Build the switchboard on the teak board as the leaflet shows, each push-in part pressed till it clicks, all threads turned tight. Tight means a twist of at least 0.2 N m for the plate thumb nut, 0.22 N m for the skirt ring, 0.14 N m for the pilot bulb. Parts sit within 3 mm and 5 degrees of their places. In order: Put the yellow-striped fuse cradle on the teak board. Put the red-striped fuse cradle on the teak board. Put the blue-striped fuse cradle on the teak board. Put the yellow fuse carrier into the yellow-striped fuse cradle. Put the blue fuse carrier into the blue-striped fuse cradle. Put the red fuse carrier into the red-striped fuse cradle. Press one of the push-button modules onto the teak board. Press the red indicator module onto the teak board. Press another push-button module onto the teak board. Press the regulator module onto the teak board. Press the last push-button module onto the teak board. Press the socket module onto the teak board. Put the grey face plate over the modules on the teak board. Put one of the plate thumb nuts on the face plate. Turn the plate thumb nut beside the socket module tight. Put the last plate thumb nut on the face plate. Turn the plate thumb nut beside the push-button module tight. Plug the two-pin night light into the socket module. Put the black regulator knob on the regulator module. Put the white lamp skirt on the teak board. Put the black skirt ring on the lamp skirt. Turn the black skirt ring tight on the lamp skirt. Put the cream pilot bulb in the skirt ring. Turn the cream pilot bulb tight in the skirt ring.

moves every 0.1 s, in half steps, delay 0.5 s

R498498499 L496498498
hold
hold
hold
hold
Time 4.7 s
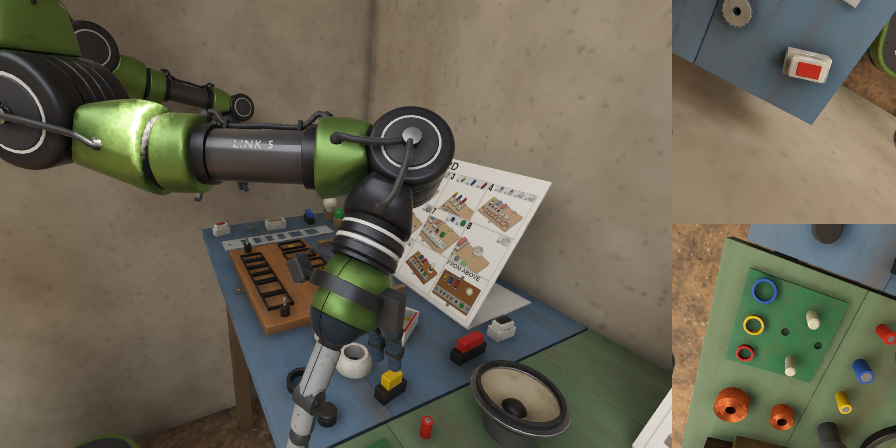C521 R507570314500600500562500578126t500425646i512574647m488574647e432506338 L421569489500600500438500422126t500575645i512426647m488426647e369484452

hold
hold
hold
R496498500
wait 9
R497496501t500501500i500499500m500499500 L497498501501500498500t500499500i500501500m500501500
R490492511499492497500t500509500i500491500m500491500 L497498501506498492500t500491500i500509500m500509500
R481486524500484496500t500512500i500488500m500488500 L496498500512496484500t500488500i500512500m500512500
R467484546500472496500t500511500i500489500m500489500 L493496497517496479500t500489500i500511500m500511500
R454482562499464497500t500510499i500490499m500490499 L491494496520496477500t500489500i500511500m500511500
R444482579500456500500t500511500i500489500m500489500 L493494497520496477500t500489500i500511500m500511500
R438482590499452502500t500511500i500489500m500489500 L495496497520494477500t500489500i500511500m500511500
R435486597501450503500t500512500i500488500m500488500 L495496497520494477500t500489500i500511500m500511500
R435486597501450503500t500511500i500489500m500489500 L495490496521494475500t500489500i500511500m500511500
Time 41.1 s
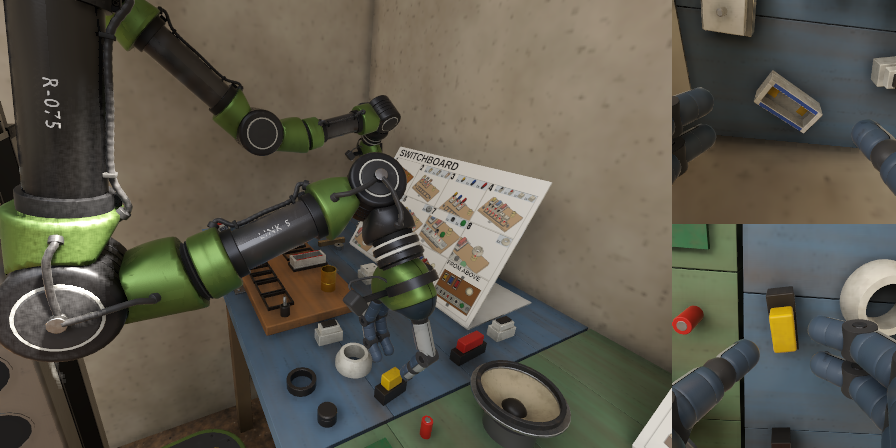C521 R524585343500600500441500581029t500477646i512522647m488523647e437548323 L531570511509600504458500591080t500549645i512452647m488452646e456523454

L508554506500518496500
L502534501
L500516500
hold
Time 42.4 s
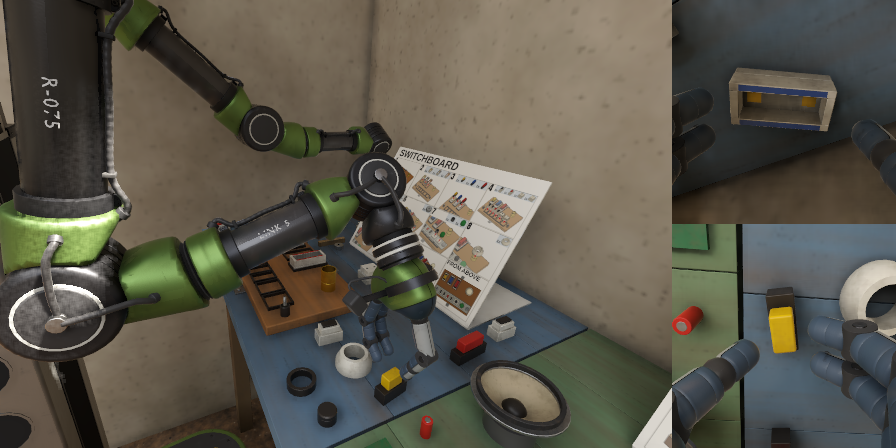C521 R524585343500600500441500581029t500477646i512522647m488523647e437548323 L538588518512599499508500600080t500549645i512452647m488452646e455521458

Lt500496500i500504500m500504500
Lt500488500i500512500m500512500
Lt500488500i500512500m500512500
Lt500492500i500506500m500506500
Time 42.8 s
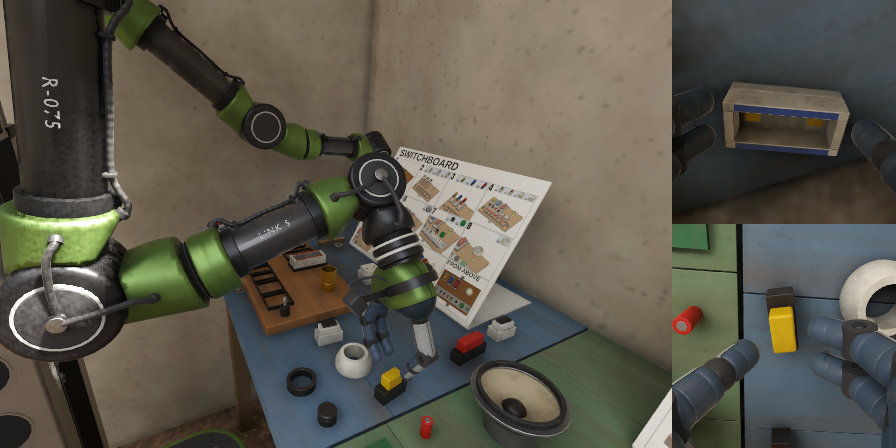C521 R524585343500600500441500581029t500477646i512522647m488522647e437548323 L538594517512599499507500600080t500549645i512452647m488452646e457520459

Lt500483497i500513499m500513499
Lt500471492i500522496m500522496
Lt500469491i500524495m500524495
Lt500468491i500527494m500527494
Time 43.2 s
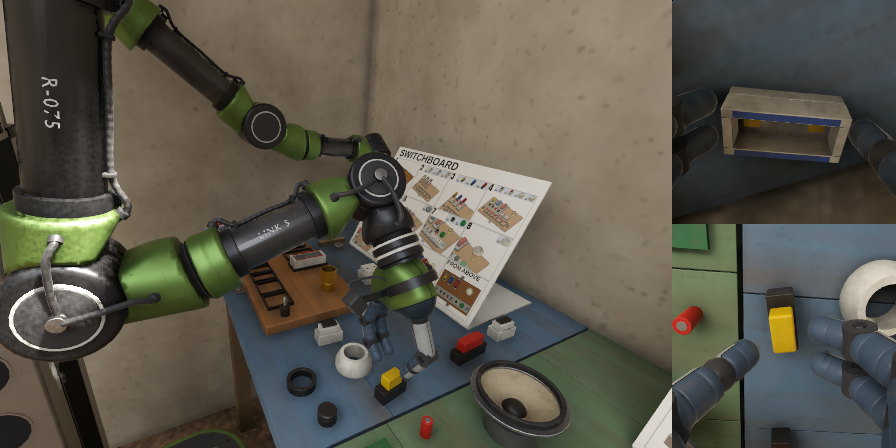C521 R524585343500600500441500581029t500477646i512522647m488523647e437548323 L538595517512599499507500600072t500545646i512456647m488456646e457520459

Lt500471493i500526495m500526495
Lt500472493i500525495m500525495
Lt500473493i500524495m500524495
Lt500474494i500523496
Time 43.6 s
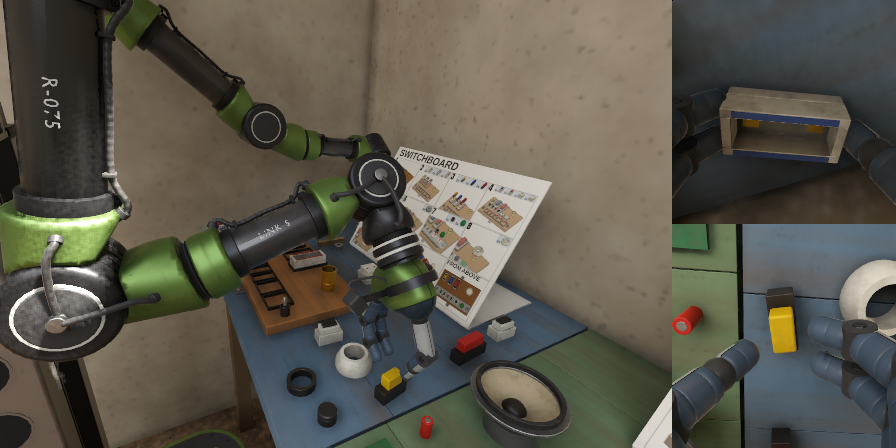C521 R524585343500600500441500581029t500477646i512522647m488523647e437548323 L538595517512599499507500600062t500539645i512460647m488460647e457520459

Lm500523496
L498490499t500475494
L496474498
L493460497
L482450491i500522496
L469448485500502500500
L452450479
L436454471500504500500
L415458461500504500500
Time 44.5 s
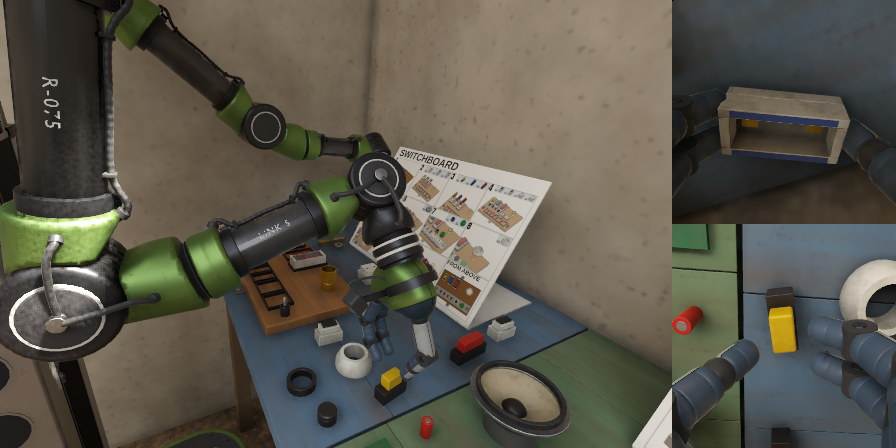C521 R524585343500600500441500581029t500477646i512522647m488523647e437548323 L538594517512599499507500600062t500539645i512460647m488460647e456520459

L397464452500504500500
L383468443500506500500
L378474436499510502500
L378478427497514501500
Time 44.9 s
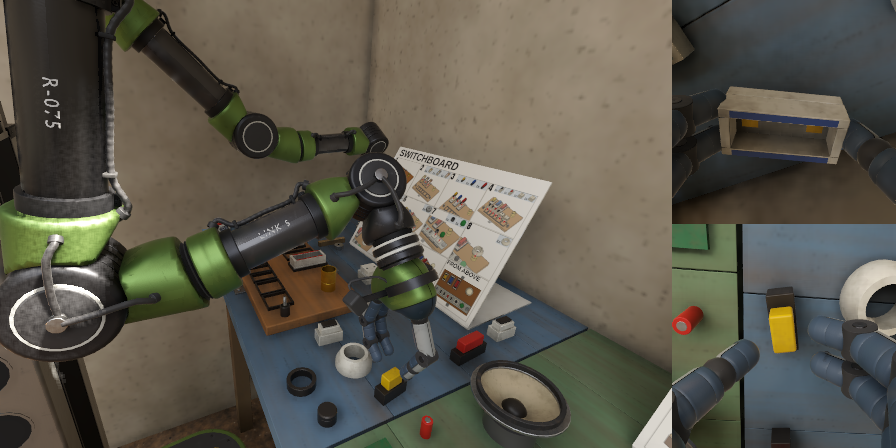C521 R524585343500600500441500581029t500477646i512522647m488523647e437548323 L535586516512599499507500600062t500539645i512460647m488460647e451526456

L385482417497522501500
L393484405497530501500
L406486396499538502500
L420488390499544502500
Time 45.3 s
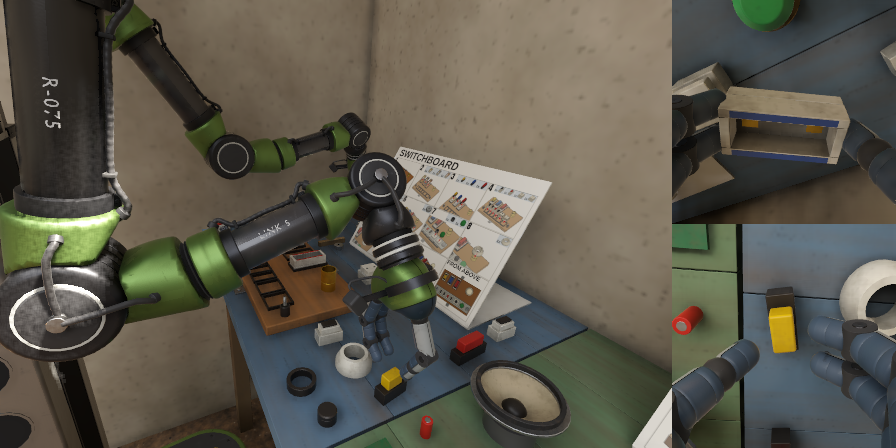C521 R524585343500600500441500581029t500477646i512522647m488522647e437548323 L520580509513599499510499600062t500539645i512460647m488460647e437537449

L436492389499548502500
L451494391497550501500
L463498393497550501500
L472498397497550501500
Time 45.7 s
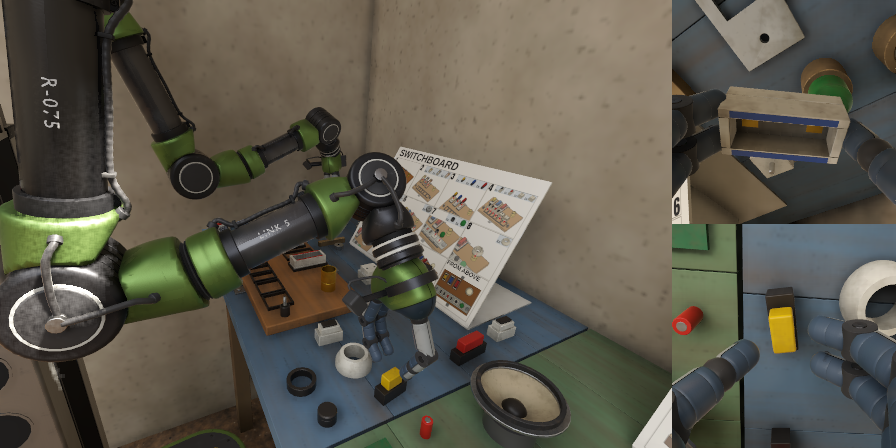C521 R524585343500600500441500581029t500477646i512522647m488522647e437548323 L501577497512599497520500598062t500539645i512460647m488460647e419546439

L477500397497550501500
L479502401497550501500
L479508401497550501500
L479514401497550501500
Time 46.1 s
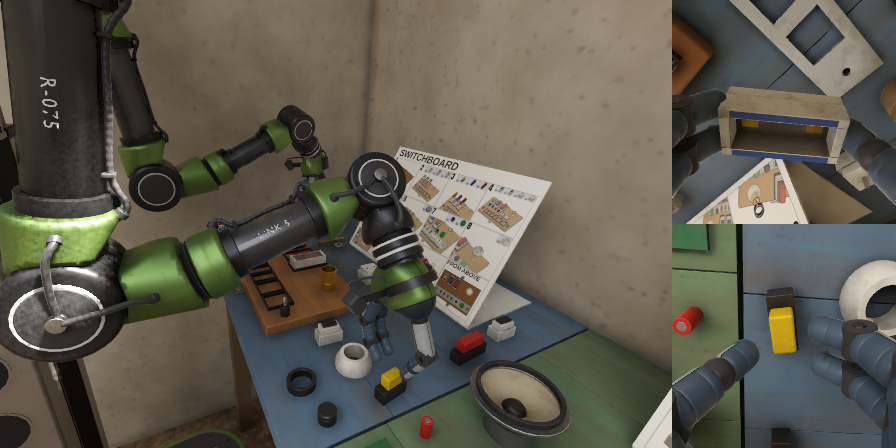C521 R524585343500600500441500581029t500477646i512522647m488523647e437548323 L490575479511599495543500590062t500539645i512460647m488460647e404550429

L481524406497548501500
L481538415497542501500
L485548435498532499500
L491550458498520499500
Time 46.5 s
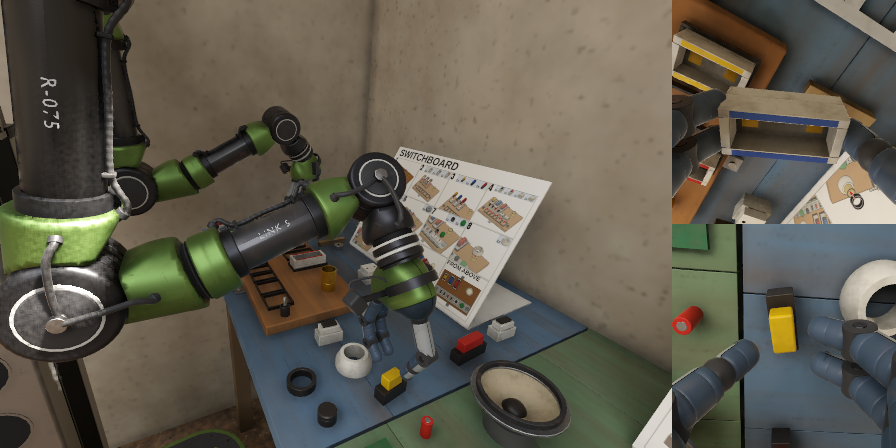C521 R524585343500600500441500581029t500477646i512522647m488523647e437548323 L486575463508599491567501575062t500539645i512460647m488460647e394550424

L494542479
L497526492500504500500t500476495m500522496
hold
hold
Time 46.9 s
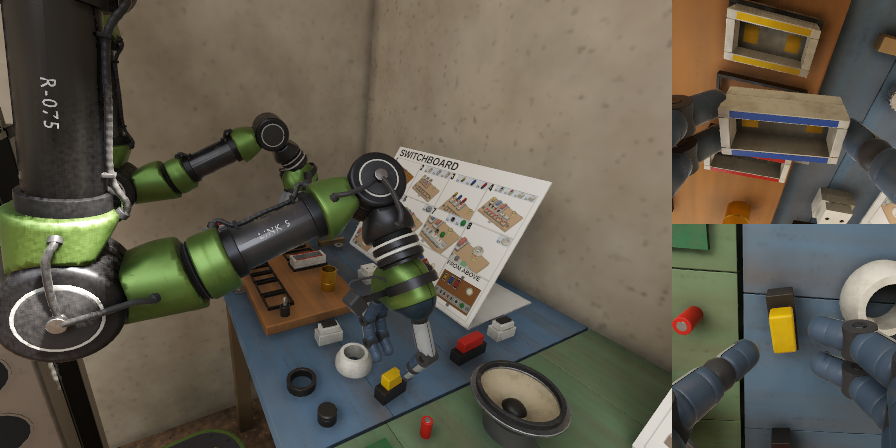C521 R524585343500600500441500581029t500477646i512522647m488523647e437548323 L483579448504599489584503554062t500539645i512460647m488460647e386549422

hold
hold
L498500499
L498504499501502498500
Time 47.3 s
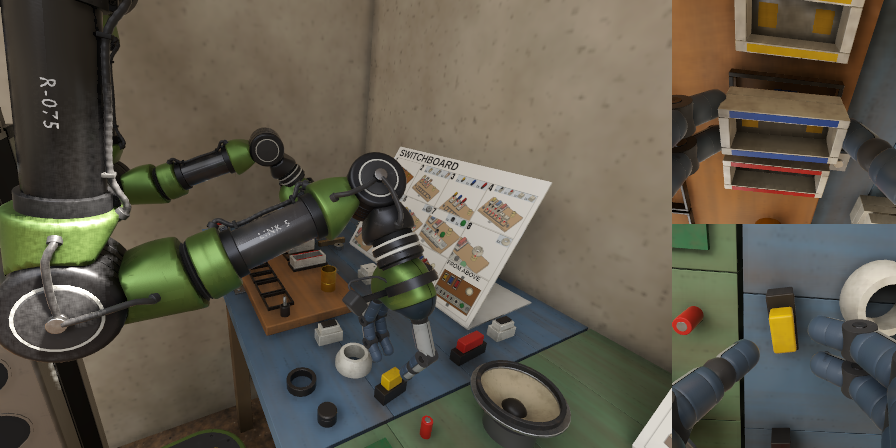C521 R524585343500600500441500581029t500477646i512522647m488522647e437548323 L481586442503599488588503547062t500539645i512460647m488460647e382549422

L497506501
L497508501
L497510501
L500510500
L500510500
L498510499
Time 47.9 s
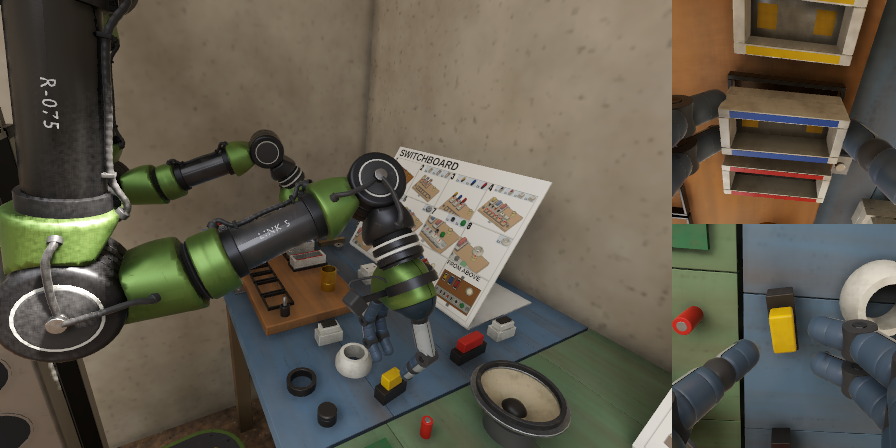C521 R524585343500600500441500581029t500477646i512522647m488523647e437548323 L481587442503599488589502546062t500539645i512460647m488460647e382549422

L498508499
L498506499
hold
hold
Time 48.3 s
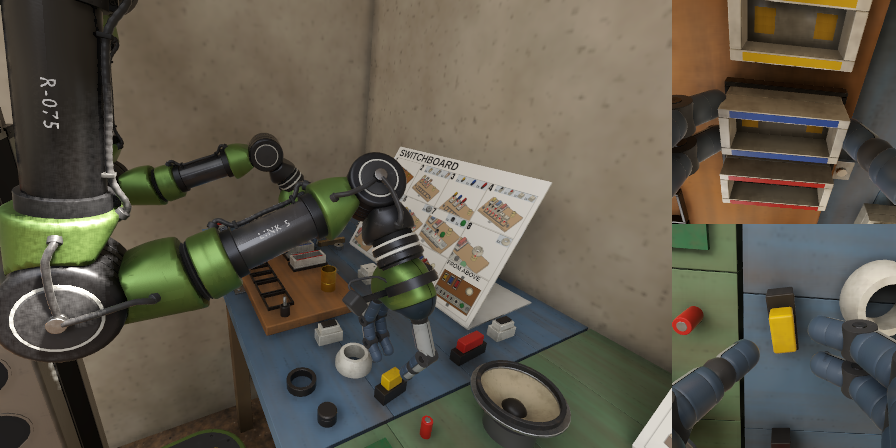C521 R524585343500600500441500581029t500477646i512522647m488522647e437548323 L481588442504599489589502546062t500539645i512460647m488460647e381549421

Lt500482497i500517497m500517497
Lt500494500i500506500m500506500
L498500499t500501500i500499500m500499500
Lt500502500i500498500m500498500
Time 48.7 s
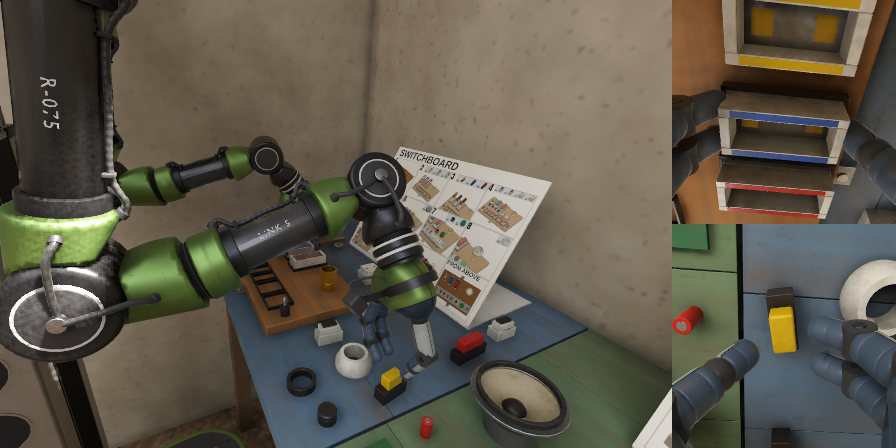C521 R524585343500600500441500581029t500477646i512522647m488523647e437548323 L481590442504599489589502546062t500539645i512460647m488460647e381549421

Lt500503500i500497500m500497500
Lt500504500i500496500m500496500
Lt500507500i500495500m500495500
Lt500505500i500497500m500497500
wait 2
R498502499 L498496499
R498514499 L498484499
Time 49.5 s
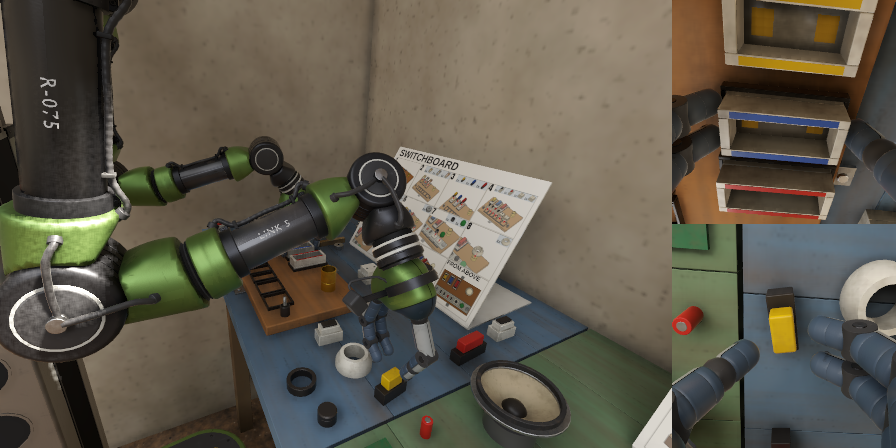C521 R524585343500600500441500581029t500477646i512522647m488523647e437548323 L481590442504599489589502546071t500544645i512456647m488456647e381549421

R496528498500498500500 L500472500
R496536498 L498460504503492499500
R496534498t500505500i500495500m500496500 L498454508502482501500t500495501i500504500m500504500
R496524498i500494500m500495500 L497460514502462501500t500487501i500512500m500512500
Rt500506500m500495500 L499468520500444500500
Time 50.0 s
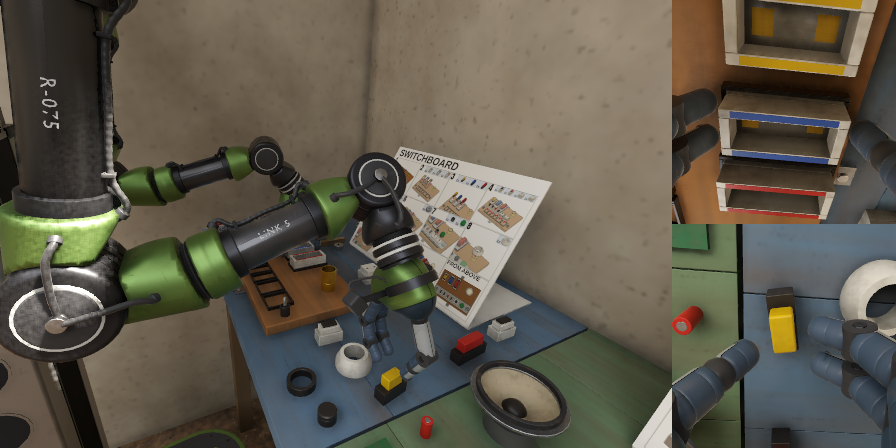C521 R524585343500600500441500581029t500477646i512522647m488523647e437548323 L481590442504599489589502546077t500548645i512454647m488454647e381549421

R498504499t500506500i500494500m500495500 L498480526502430501500t500488500i500512500m500512500
Rt500506500i500494500m500495500 L499486529502422501500t500488500i500512500m500512500
Rt500506500i500494500m500495500 L498490532502418501500t500488500i500512500m500512500
Rt500501500i500499500m500498500 L499494533502416501500t500495499i500504499m500504499
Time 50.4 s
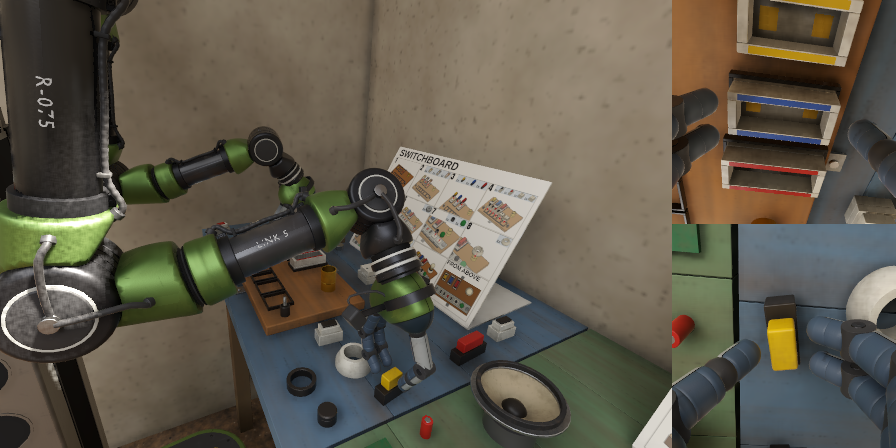C521 R524590343500600500440500580025t500479646i512520647m488521647e436548323 L481584443504599490586501550073t500545645i512456647m488455647e382549422

Rt500511495i500491496m500492497 L498496532502416501500t500485495i500511497m500511497
Rt500521489i500483492m500484493 L500496531501416503500t500496499i500503499m500503499
Rt500524487i500480491m500482492 L499498530501416503500t500489497i500509498m500509498
Rt500522488 L500498531501416503500t500505502i500499501m500499501
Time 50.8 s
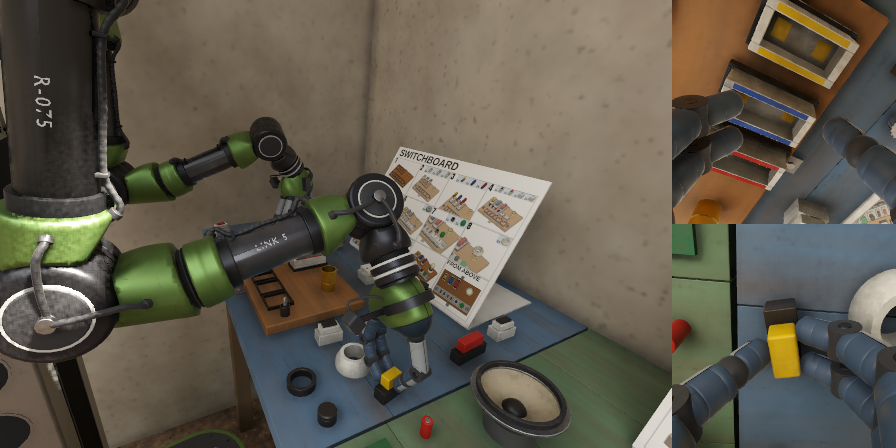C521 R524591343500600500440500580014t500485646i512515647m488516647e436548323 L481580447507599492562502579042t500530646i512470647m488470647e384549423

Rt500523488i500479490m500480491 L498500532502418501500m500498502
Rt500524488i500478490m500479491 L497500534504420495500
Rt500524487i500477489m500479490 L496500536507424481500i500498501
L495502538513430464500
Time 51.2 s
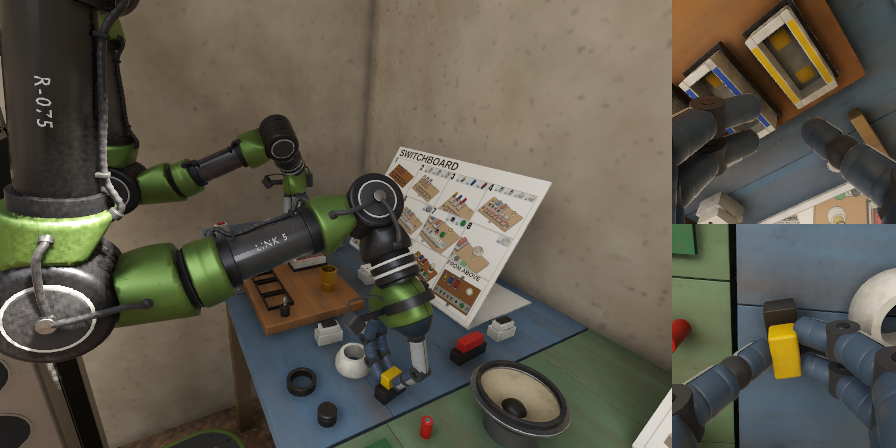C521 R524591343500600500440500580010t500487645i512514647m488515647e436548323 L481580453510599496519502598023t500519644i512479645m488479645e390550424

L492502539514436453500
L492502539513438446500
L492502539507438445500
L493504537498438444500
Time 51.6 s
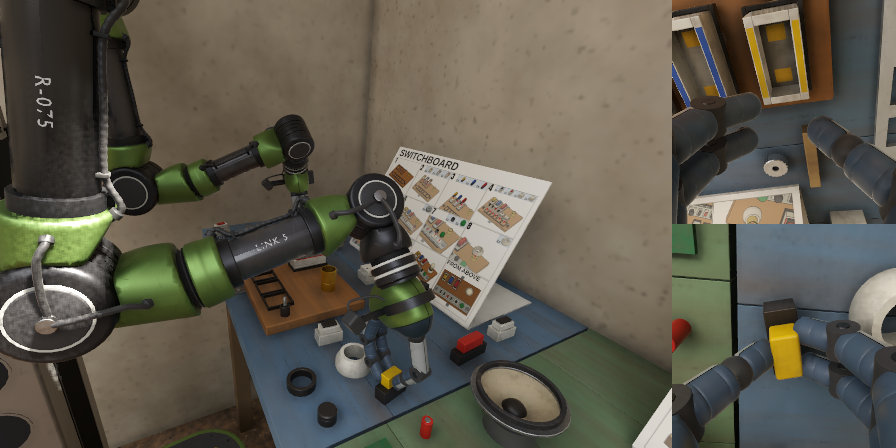C521 R524591343500600500440500580010t500488645i512514647m488515647e436548323 L482580458511599502474501597028t500523645i512478646m488478647e398550425

L495504533491440445500
L496504531485440444500
L495502529480440446500
L496502527477440447500
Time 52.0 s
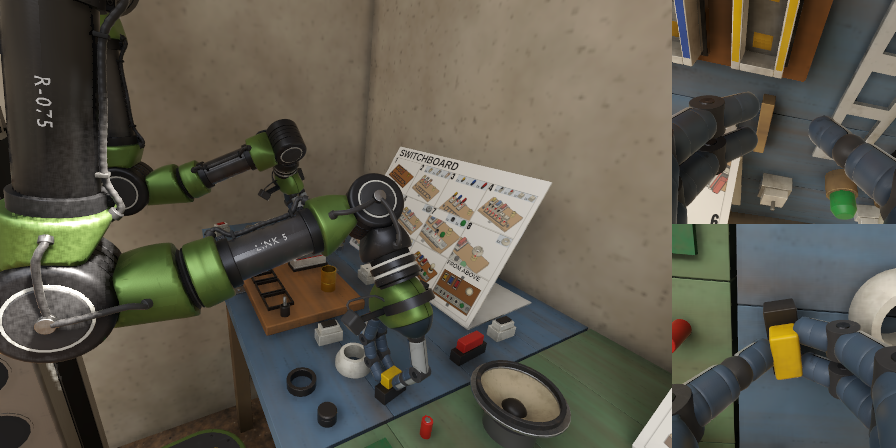C521 R524591343500600500440500580010t500487645i512514647m488515646e435548323 L481580465532593516442506581029t500523645i512477646m488477647e394550424

L495502524474440449500
L496502522468440451500
L497502521465440454500
L498500519465442458500
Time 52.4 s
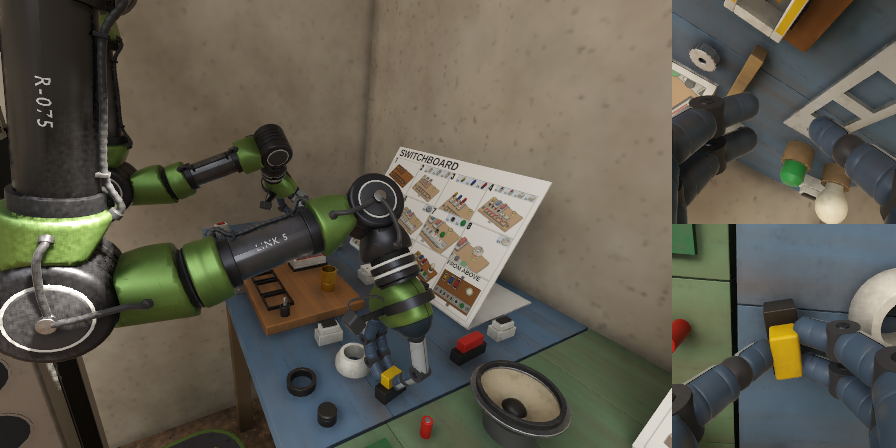C521 R524591343500600500440500580010t500487645i512514647m488515646e436548323 L482581470552581526424531557029t500523645i512477646m488477647e386549422

L498500513475458470500
L497500505486476484500
hold
hold
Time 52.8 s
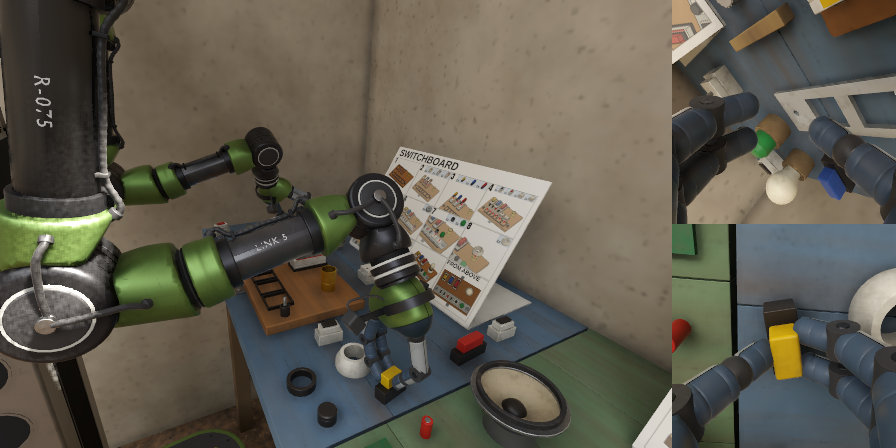C521 R524591343500600500440500580010t500487645i512514647m488515646e436548323 L481581475563570534423559523029t500523645i512477646m488477647e382549419

hold
hold
L499498506486480489500
L499500511473462478500
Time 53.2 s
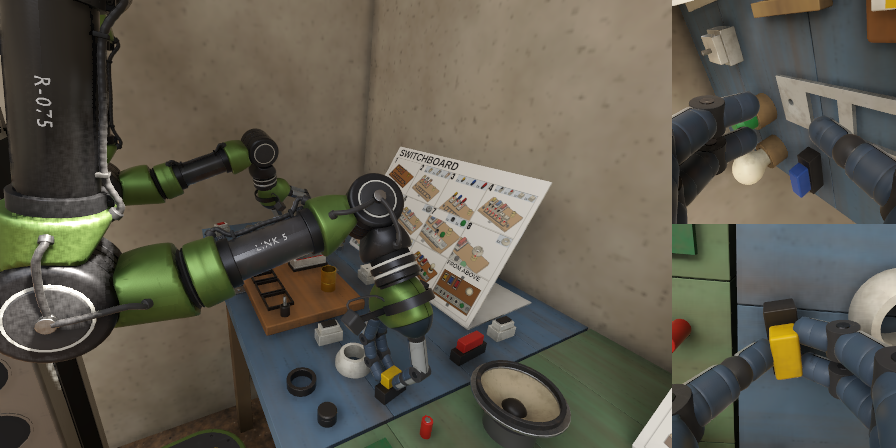C521 R524591343500600500440500580010t500487645i512514647m488515646e436548323 L481581477565564540431572497029t500523645i512477646m488477647e381549417

L499500515461446470500
L498500517455440469500
L500498518451438472500
L499498520451436474500
L501498521449438477500
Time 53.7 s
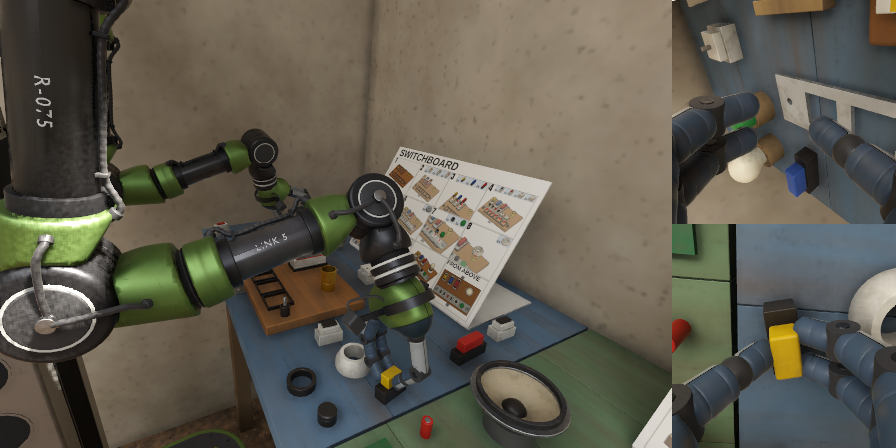C521 R524591343500600500440500580010t500487645i512514647m488515646e436548323 L481581477565564541433574492029t500523645i512477646m488477647e381549417

L499500520447438481500
L501500521446438487500
Rt500524488m500478490 L500498522444438491500
L502498523444440495500
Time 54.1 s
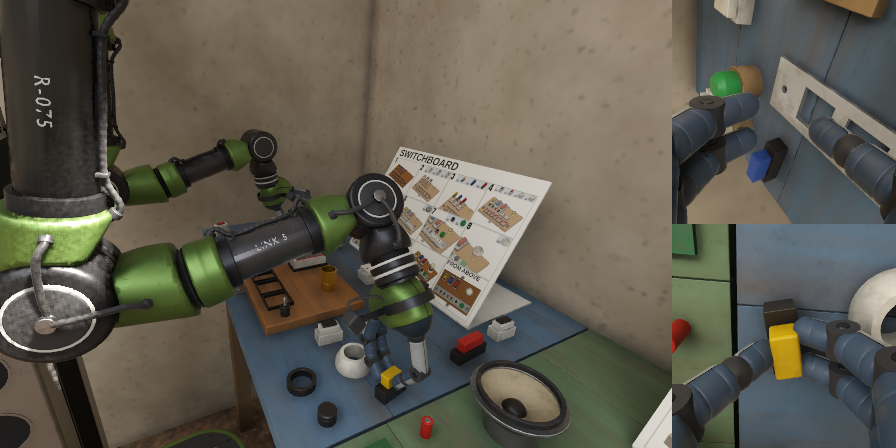C521 R524591343500600500440500580010t500487645i512514647m488515646e436548323 L481581480561564546455576454029t500523645i512477646m488477647e383549417

L501498525444440497500
L502498528444440502500
L500498531442440505500
L501498534444440510500
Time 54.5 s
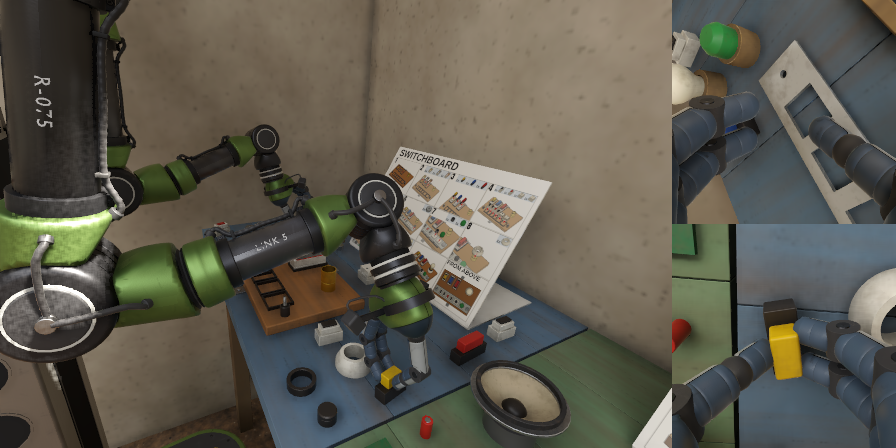C521 R524591343500600500440500580010t500487645i512514647m488515646e436548323 L481582484552572546484561422029t500523645i512477646m488477647e389550419

L500498536444440515500
L501498538447438521500
L502498541449438526500
L501498543455438534500
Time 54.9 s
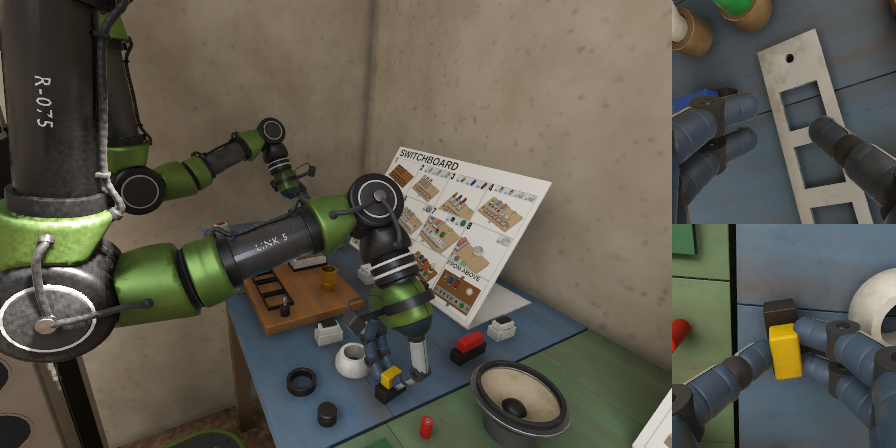C521 R524591343500600500440500580010t500487645i512514647m488515646e436548323 L482582488538585536514534407029t500523645i512477646m488477647e396550425

Rt500523489 L503498544459438534500
L500500540470432525500
L500500538482426514500
L499500535495420506500
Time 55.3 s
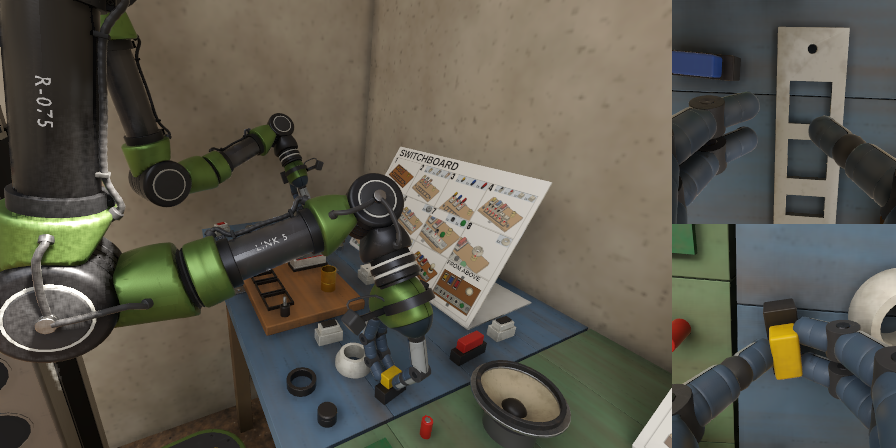C521 R524591343500600500440500580010t500487645i512514647m488515646e436548323 L482582493520596518544508410029t500523645i512477646m488477647e406549435

L498500532499418502500
L498500532503416499500
L499502530503416499500
L499502530503416499500
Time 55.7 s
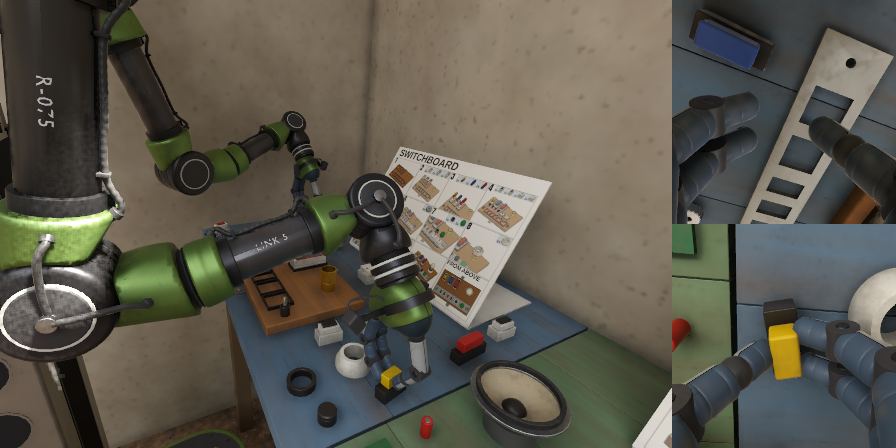C521 R524591343500600500440500580010t500487645i512514647m488514646e435548323 L482583500500600500572500431029t500523645i512477646m488477647e414546447

L499504530503418499500
L499502529503424499500
L498504526503432499500
L499504520503444499500
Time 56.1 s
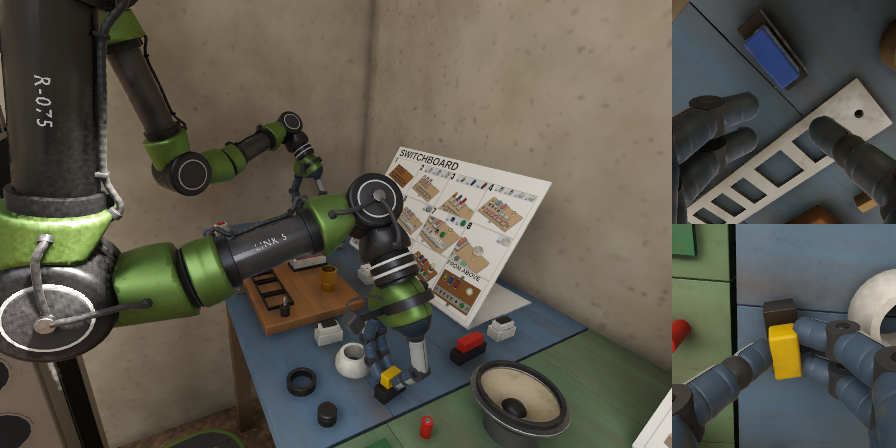C521 R524591343500600500440500580010t500487645i512514647m488514646e435548323 L482583505499600498595500470029t500523645i512477646m488477647e413546446

L499506515503458499500
L500504509503474499500
hold
hold
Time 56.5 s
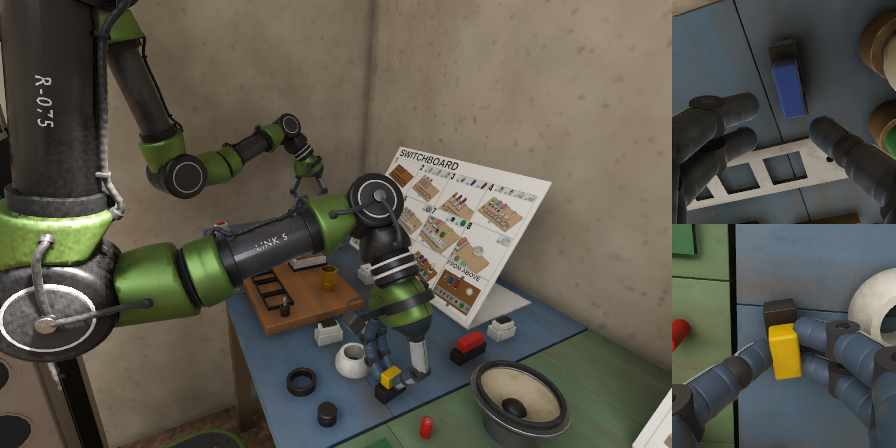C521 R524591343500600500440500580010t500487645i512514647m488514646e435548323 L482584510500600499599501514029t500523645i512477646m488477647e411547444

hold
hold
R498484499
R497466501t500522489m500479490
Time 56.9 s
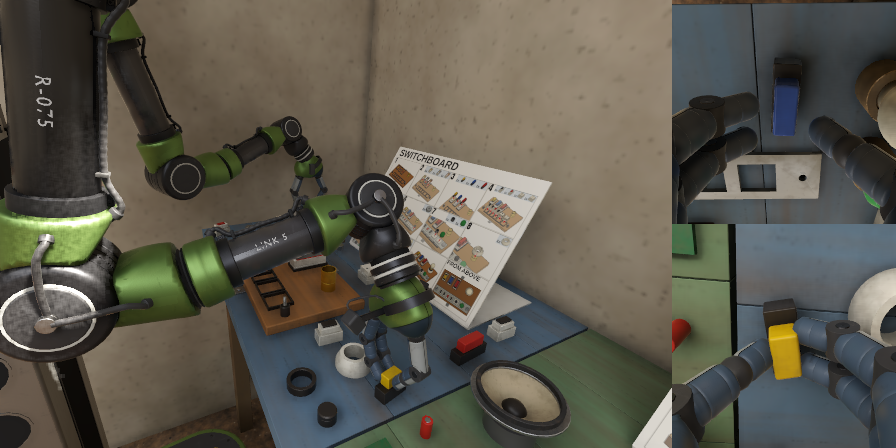C521 R524591343500600500440500580010t500487645i512514647m488514646e435548323 L482585513500600499593500537029t500523645i512477646m488477647e411547442

R496438509500508500500
R490420520502516496500
R479410539504522482500
R468412558510522465500
R458426573519518447500
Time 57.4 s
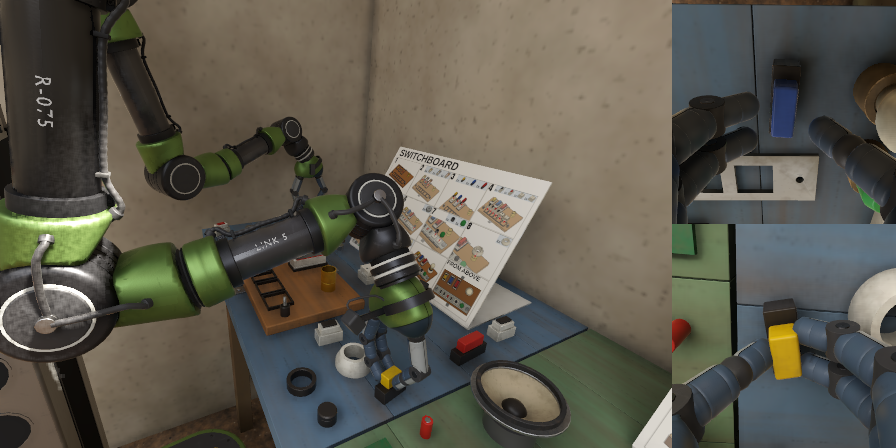C521 R524591343500600500440500580010t500487645i512514647m488514646e435548323 L482585513500600500593500538029t500523645i512477646m488477647e411547442

R452442581527514435500
R451458583539512434500
R453470584549512440500
R458482577562514455500
